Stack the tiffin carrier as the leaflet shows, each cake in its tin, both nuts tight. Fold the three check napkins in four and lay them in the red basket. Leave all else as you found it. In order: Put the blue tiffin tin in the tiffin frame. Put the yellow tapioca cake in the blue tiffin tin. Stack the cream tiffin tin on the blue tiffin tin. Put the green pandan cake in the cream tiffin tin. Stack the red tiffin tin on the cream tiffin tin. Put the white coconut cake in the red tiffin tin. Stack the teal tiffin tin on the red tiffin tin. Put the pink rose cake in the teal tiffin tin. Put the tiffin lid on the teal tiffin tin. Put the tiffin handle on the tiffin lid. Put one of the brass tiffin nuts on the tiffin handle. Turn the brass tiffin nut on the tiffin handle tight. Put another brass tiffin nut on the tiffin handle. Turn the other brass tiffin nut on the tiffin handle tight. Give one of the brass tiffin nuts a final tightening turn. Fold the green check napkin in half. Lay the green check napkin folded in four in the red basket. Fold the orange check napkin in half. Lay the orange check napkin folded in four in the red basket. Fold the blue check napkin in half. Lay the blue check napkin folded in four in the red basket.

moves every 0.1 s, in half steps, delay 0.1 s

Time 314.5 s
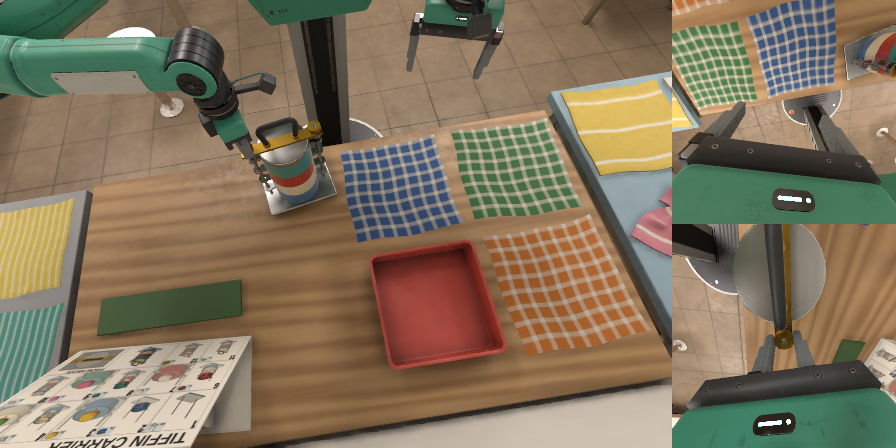C569 R442637345500600500537500407027e349580352 L541612366500600500403500523110e628575395

R500498502500534500500
R500498502500532500500
R500498502500532500500
R500498502500532500500
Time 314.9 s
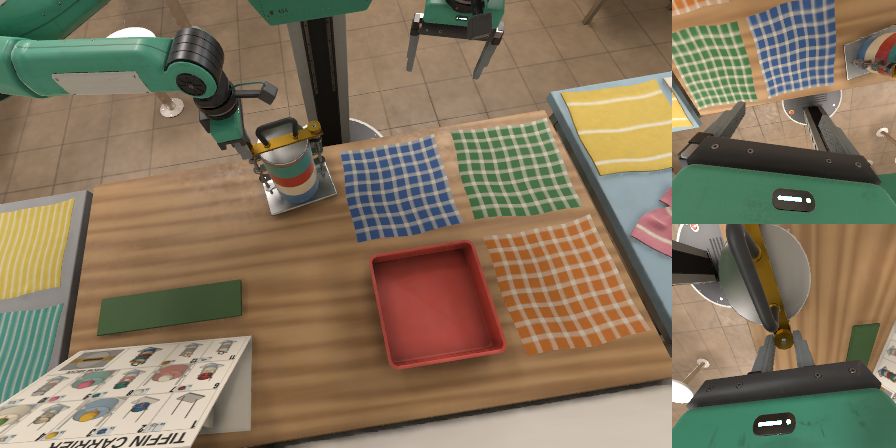C569 R442637345500600500515500401027e349581353 L541612366500600500403500523110e628575395

R500498502500532500500
R500498502500532500500e504496498
R500498502500534500500
R500498502500534500500
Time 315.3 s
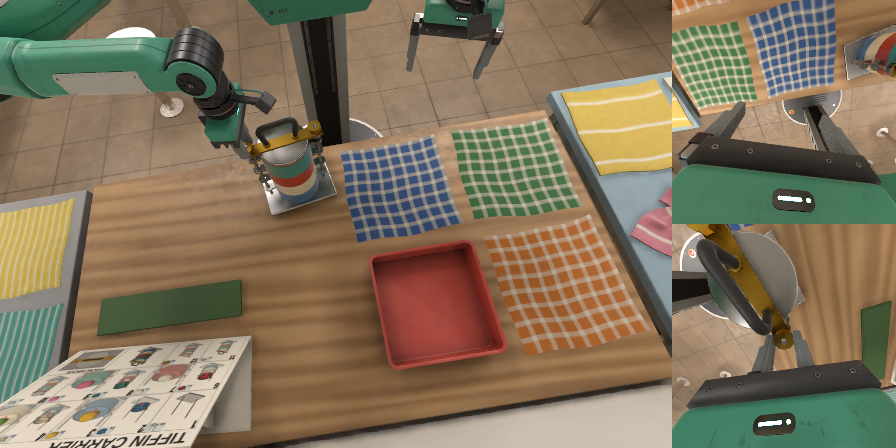C569 R442637345501600500492500400027e349581353 L541612366500600500403500523110e628575395

R500498502500532500500
R500498502500532500500
R500498502500532500500
R500498502500534500500
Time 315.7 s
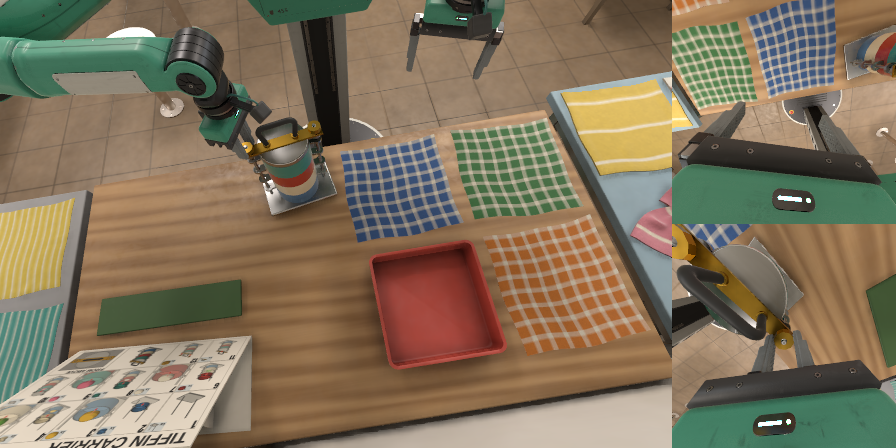C569 R442637345501600500469500405027e349581353 L541612366500600500403500523110e628575395

R500498502500532500500
R500498502500524500500
R500498502500516500500
R500498502500512500500
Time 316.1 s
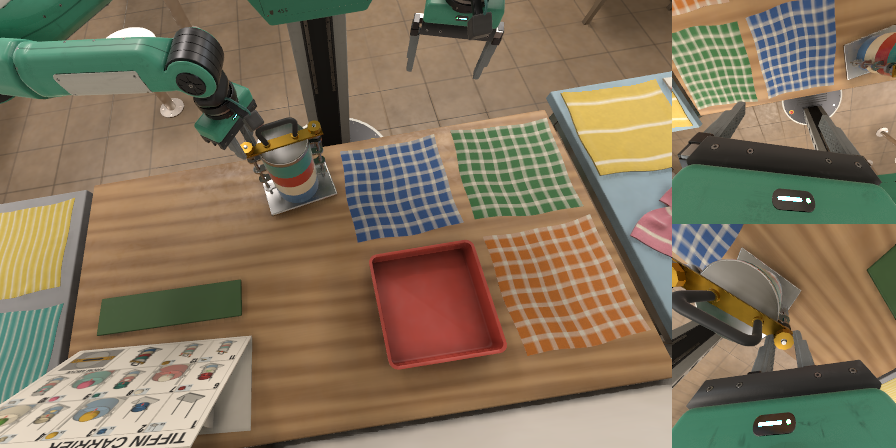C569 R442637345501600500451500413027e349582353 L541612366500600500403500523110e628575395

R500498502500512500500
R500498502502512500500
R500498502502510500500
R500498502500506500500
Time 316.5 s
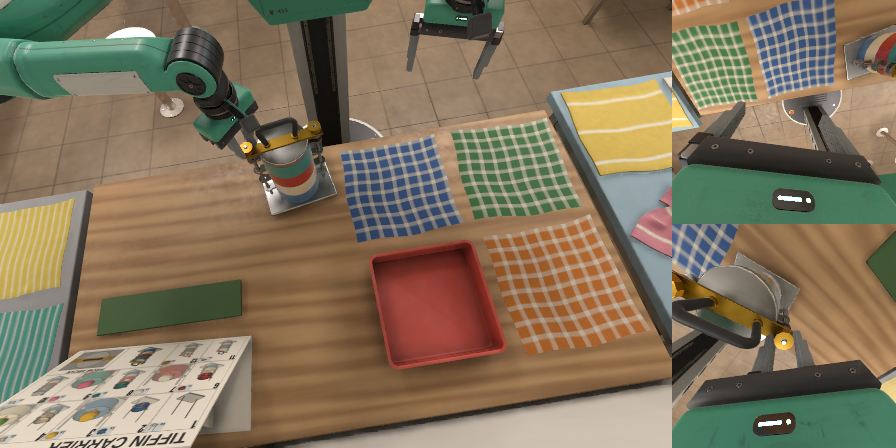C569 R442637345500600500444500417027e349582353 L541612366500600500403500523110e628575395

hold
R500498502500502500500
hold
R500498502500502500515
R500498502500500500508
hold
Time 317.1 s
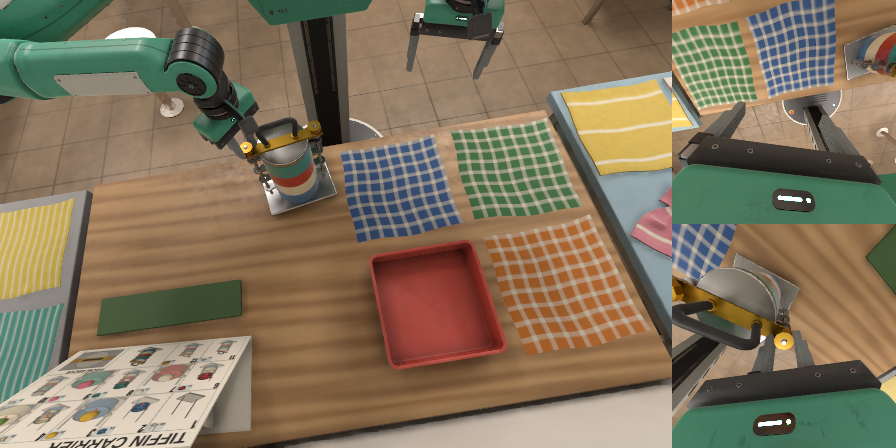C569 R442637345500600500443500418027e349582353 L541612366500600500403500523110e628575395

hold
hold
hold
R500498502500494500500
R500500502500460500500e500494498
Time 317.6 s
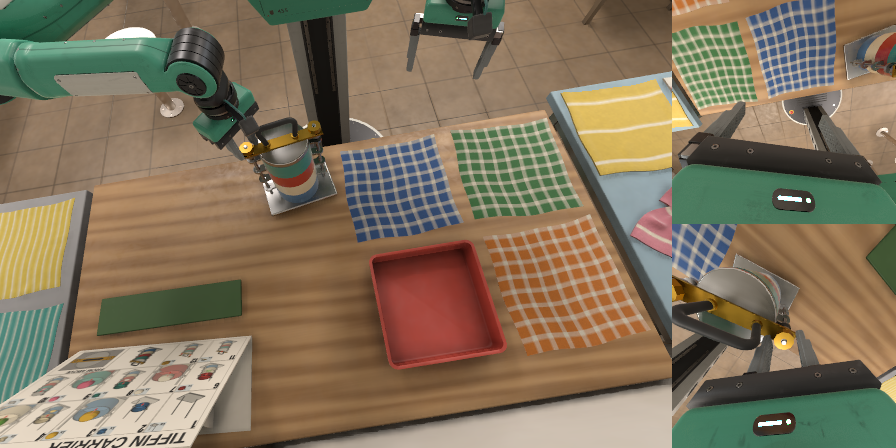C569 R442637345500600500443500418035e349582353 L541612366500600500403500523110e628575395

R500500502500422500500
R500498502498402500500
R500498504498396500500e500492498
R500498504500396500500
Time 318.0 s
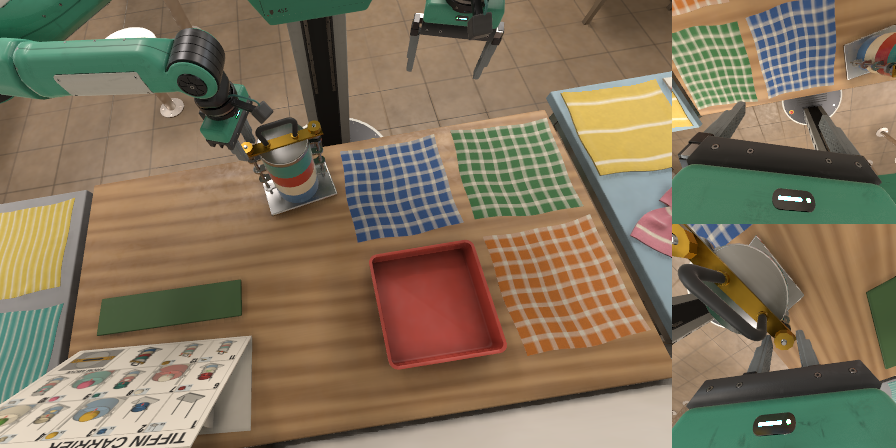C569 R442637345500600500494500400035e350581352 L541612366500600500403500523110e628575395

R500498502500396500500
R500498502500396498500
R498498502500398498500
R498498502500398500500e502492498
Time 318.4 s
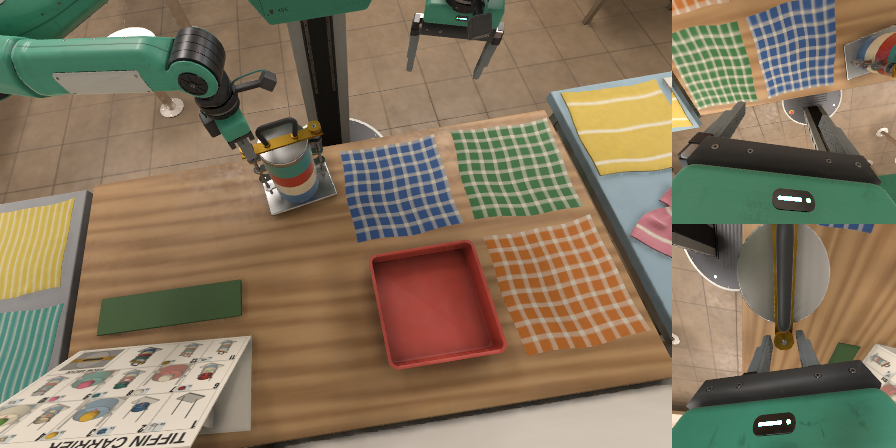C569 R442636345500600500564500423035e349580353 L541612366500600500403500523110e628575395

R500500502500404500500
R500498502500438500500
R500498502500476500500
hold
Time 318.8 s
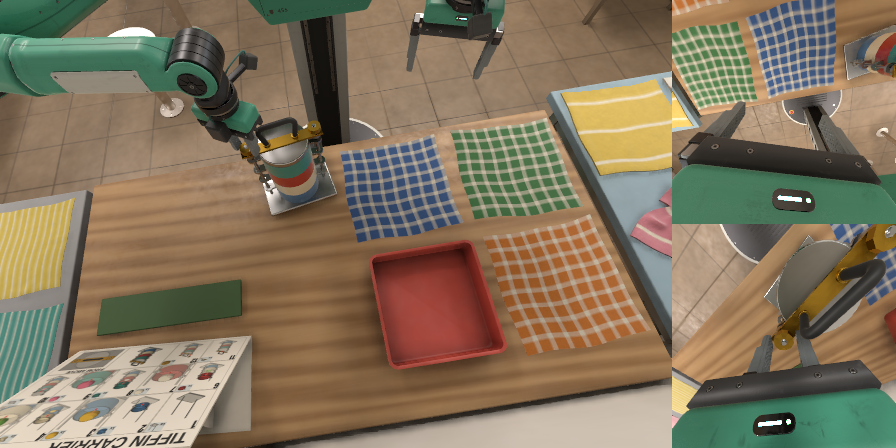C569 R442637345500600500595500467035e350579352 L541612366500600500403500523110e628575395

hold
R500500502500500500465
hold
R498498502
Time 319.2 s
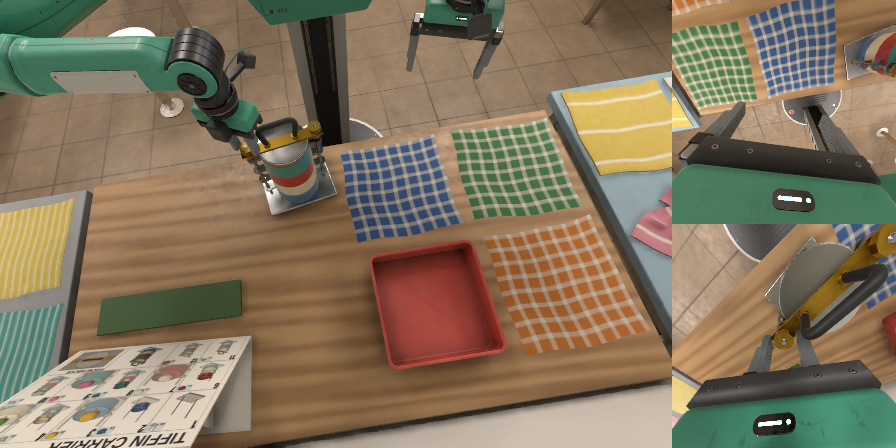C569 R442637345500600500595500468027e350579352 L541612366500600500403500523110e628575395

hold
hold
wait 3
R498498502498512500500
R498498502500526500500
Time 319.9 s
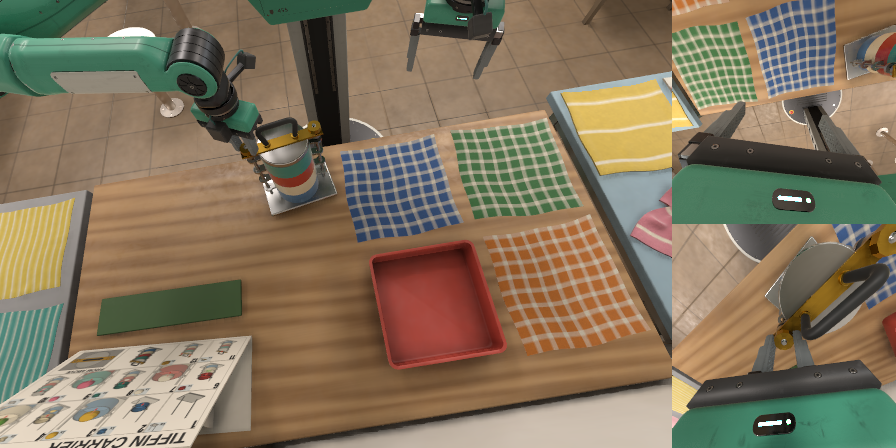C569 R442637345500600500594500465027e349579352 L541612366500600500403500523110e628575395

R498498502500532500500
R498498502500532500500
R498498502500534500500
R498498502500532500500
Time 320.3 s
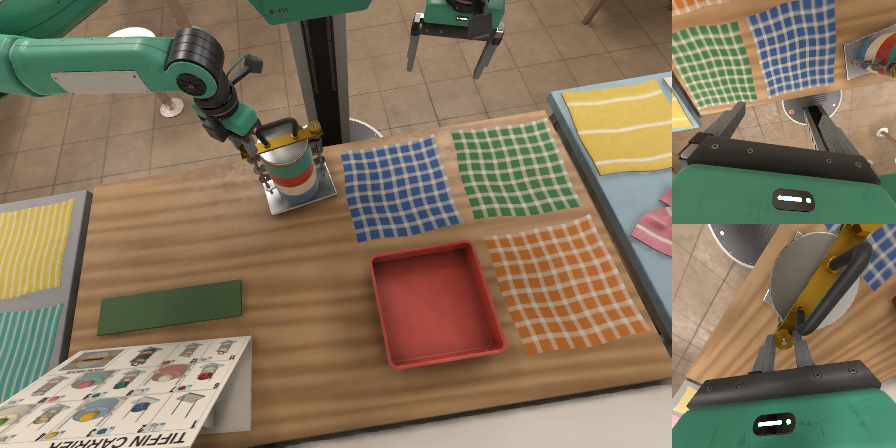C569 R442637345500600500583500445026e349580353 L541612366500600500403500523110e628575395

R498498502500524500500e504494498
R498498502500516500500
R498498502500514500500
R498498502500512500500
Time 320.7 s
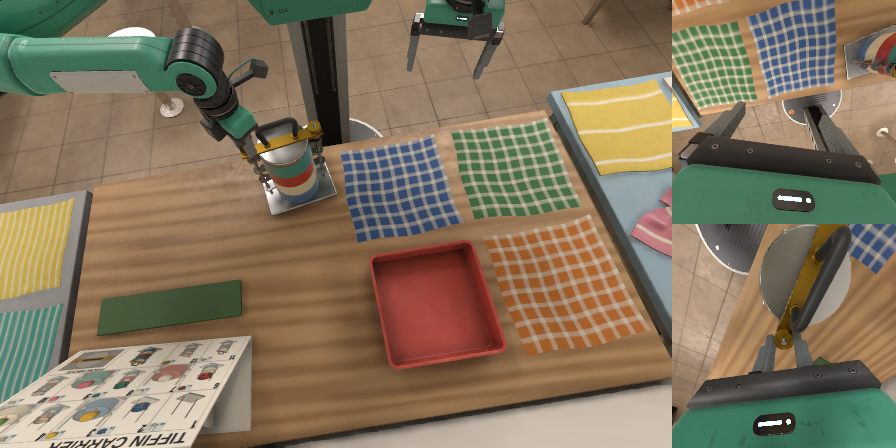C569 R442637345501600500574500433026e349579353 L541612366500600500403500523110e628575395

R498498502500512500500
R498498502500512500500
R498498502500512500500
R498498502500512500500
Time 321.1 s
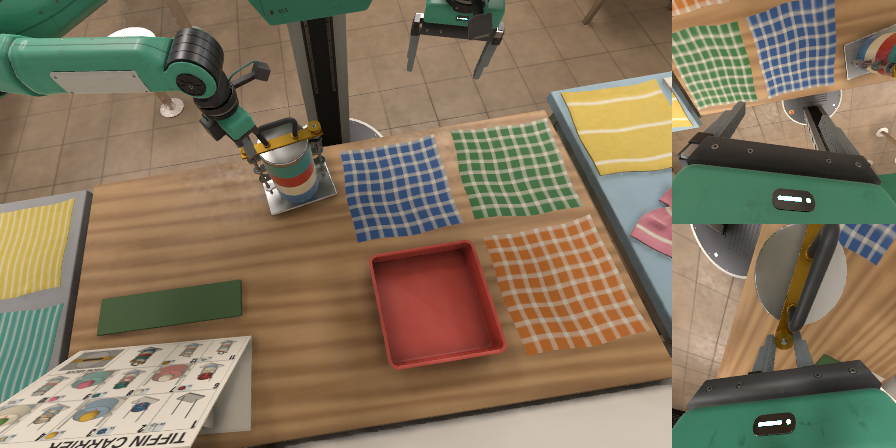C569 R442637345501600500570500428026e349579353 L541612366500600500403500523110e628575395

R498498502500512500500
R498498502500512500500
R498498502500512500500
R498498502500512502500
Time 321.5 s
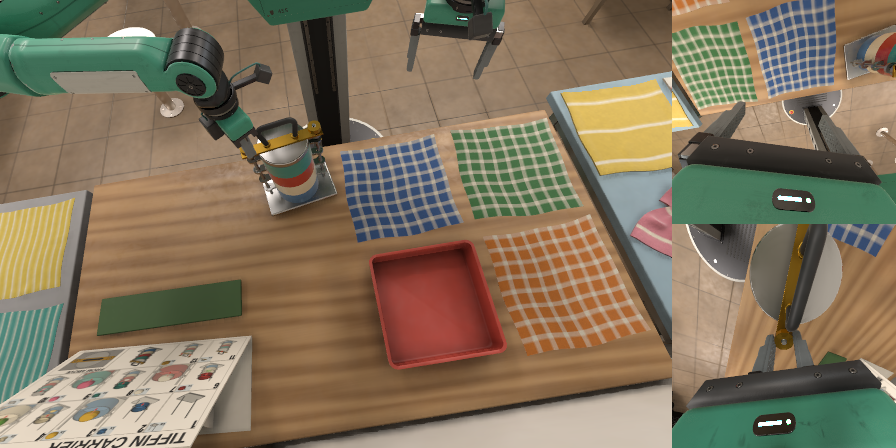C569 R442637345501600500564500423026e349580353 L541612366500600500403500523110e628575395

R498498502500520502500
R498498502500528500500
R498498502500532500500
R498498502500534500500
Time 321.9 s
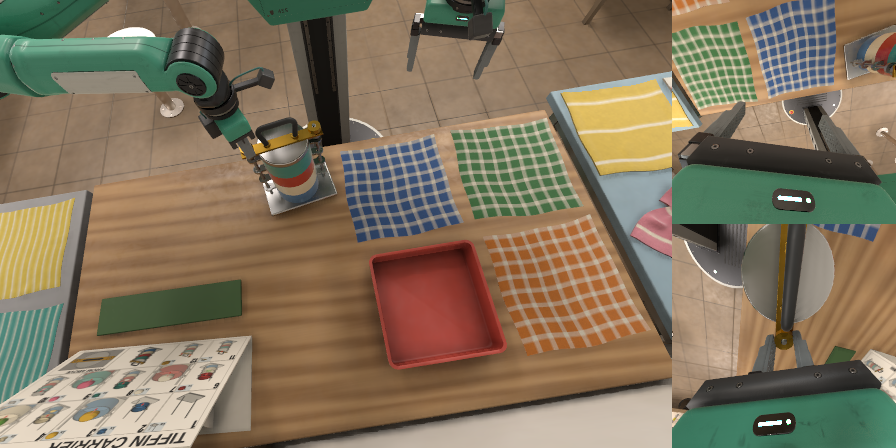C569 R442637345501600500550500414026e349580353 L541612366500600500403500523110e628575395

R498498502500534500500
R498498502500534500500
R498498502500534500500
R498498502500532500500
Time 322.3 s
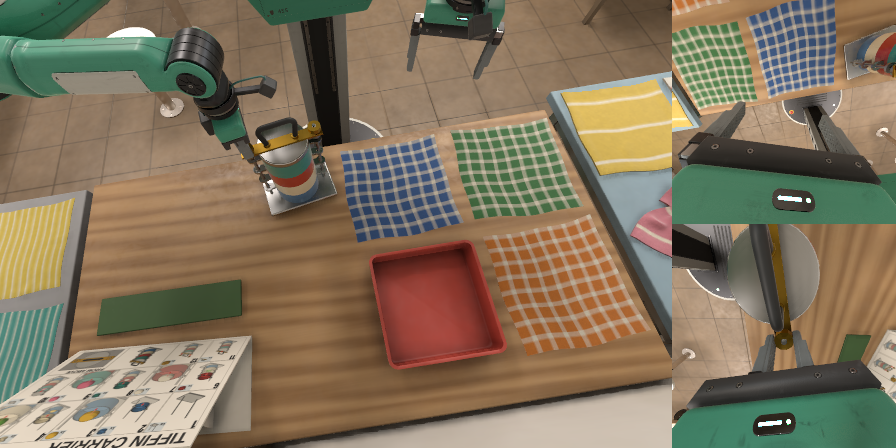C569 R442637345501600500528500404026e349581353 L541612366500600500403500523110e628575395

R498498502500524500500
R498498502500516502500
R498498502500512502500e504496496
R498498502500512500500
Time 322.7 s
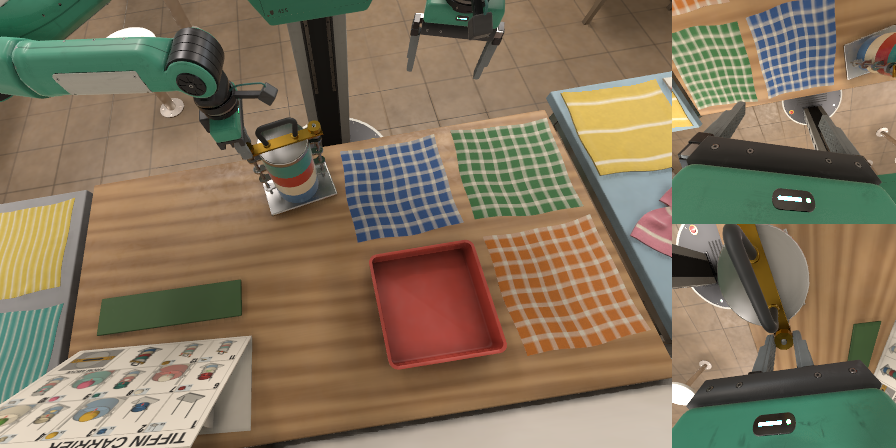C569 R442637345500600500516500401026e349581353 L541612366500600500403500523110e628575395

R498498502500512500500
R498498502500512500500
R498498502500512500500
R498498502500512500500
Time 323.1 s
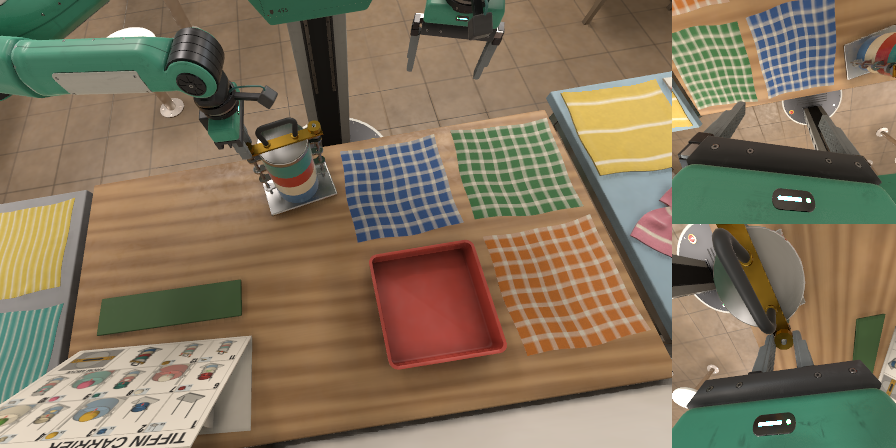C569 R442637345501600500508500400026e349581353 L541612366500600500403500523110e628575395

R498498502500514500500
R498498502500514500500
R498498502500512500500
R498498502500512500500
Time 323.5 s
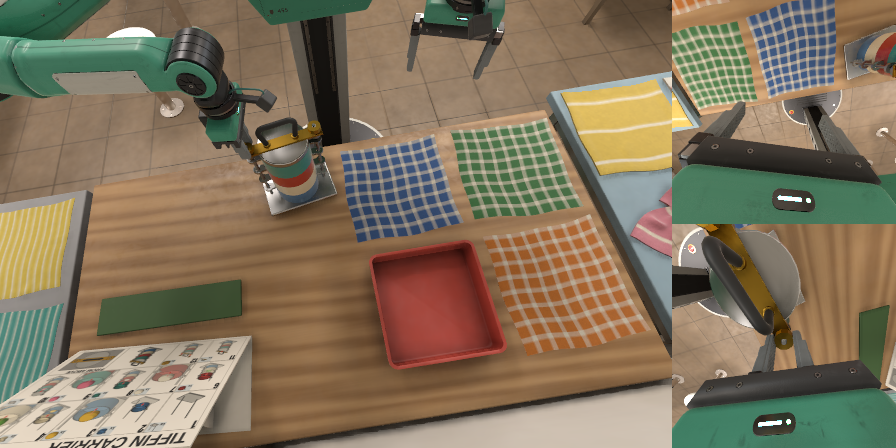C569 R442637345501600500500500400026e349581353 L541612366500600500403500523110e628575395

R498498502500520500500
R498498502500530500500
R498498502500534500500
R498498502502534500500e504496498
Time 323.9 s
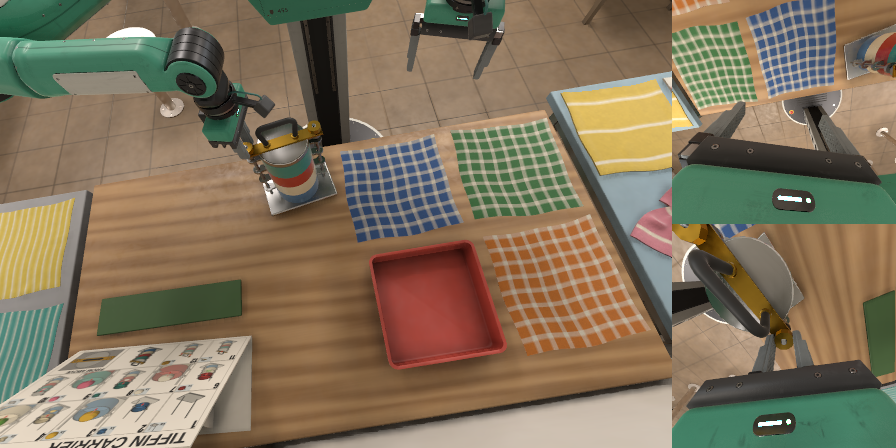C569 R442637345501600500483500402026e349581353 L541612366500600500403500523110e628575395

R498498502502534500500
R498498502500532500500
R500498502500526502500
R498498502500496500500
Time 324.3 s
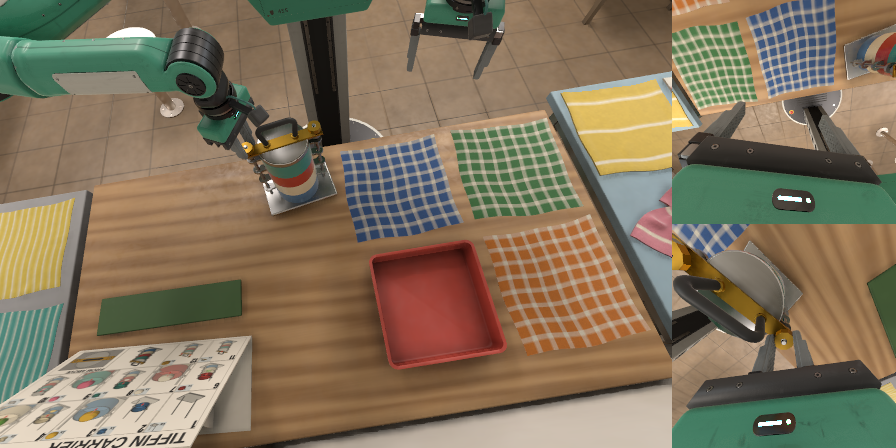C569 R442637345500600500463500407026e349581353 L541612366500600500403500523110e628575395

hold
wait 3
R498498502500500500500
R498498502500504500500
R498498502500506500500
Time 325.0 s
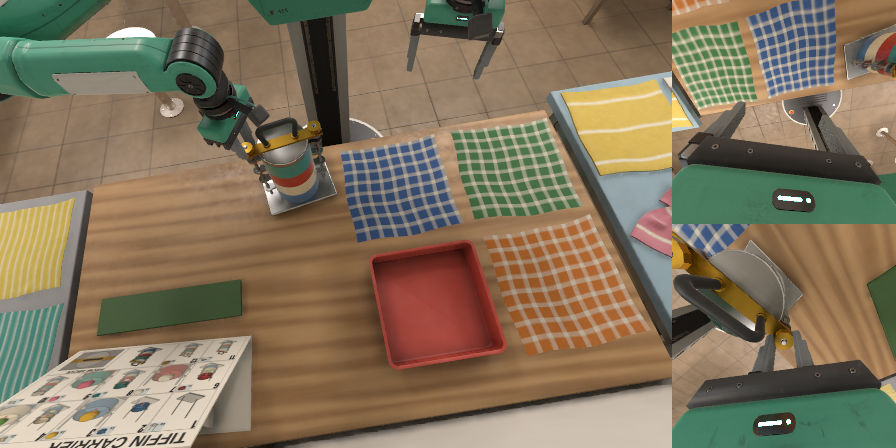C569 R442637345501600500467500406026e349581353 L541612366500600500403500523110e628575395

R500498502500508500500
hold
hold
hold
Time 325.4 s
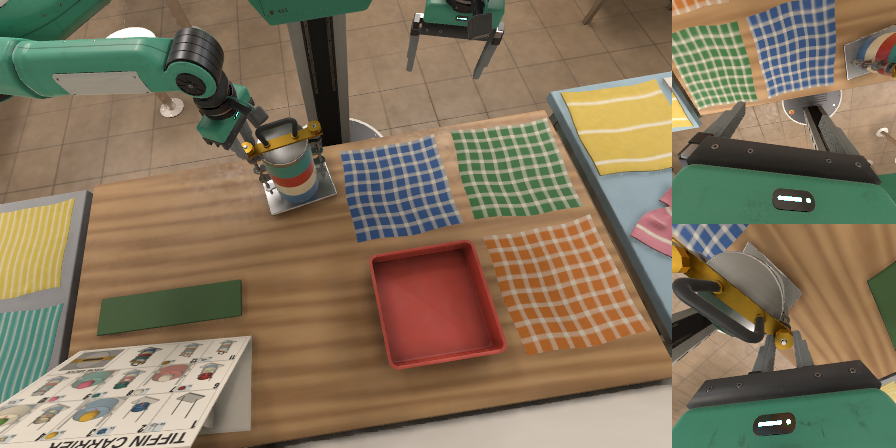C569 R442637345501600500464500407026e349581353 L541612366500600500403500523110e628575395

R498498502500506500500
R498498502500508500500
R498498502500508500500
R498498502500508500500
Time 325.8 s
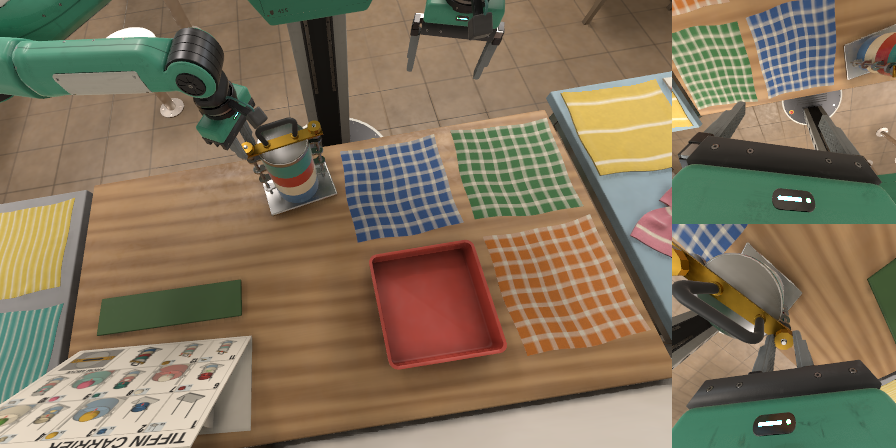C569 R442637345501600500461500408026e349581353 L541612366500600500403500523110e628575395

hold
R500498502500504500500
hold
hold
hold
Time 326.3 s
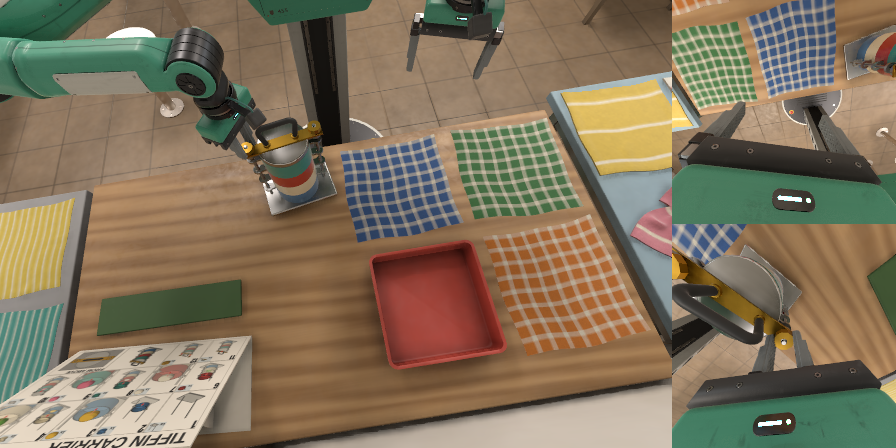C569 R442637345501600500459500409026e349581353 L541612366500600500403500523110e628575395

R498498502500506500500
R498498502500508500500
R498498502500508500500
R498498502500508500500
hold
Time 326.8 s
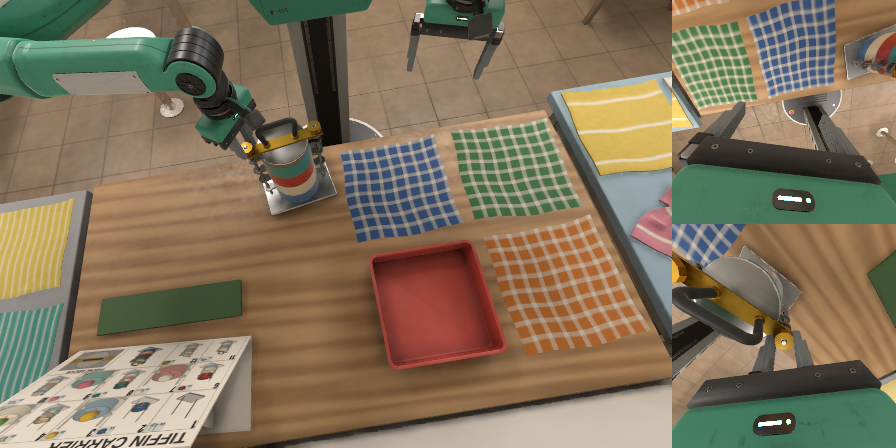C569 R442637345501600500456500410026e349582353 L541612366500600500403500523110e628575395

hold
hold
R500498502500506500500
R500498502500508500500
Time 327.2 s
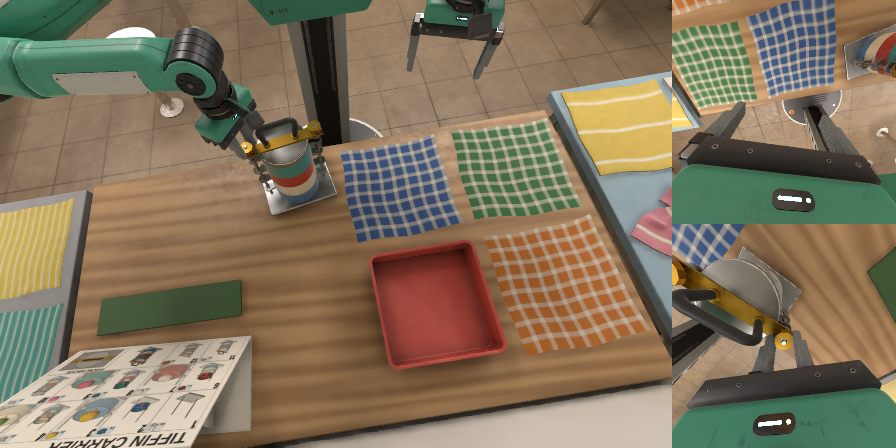C569 R442637345501600500453500412026e349582353 L541612366500600500403500523110e628575395

R500498502500510500500
R498498502500510500500
hold
hold
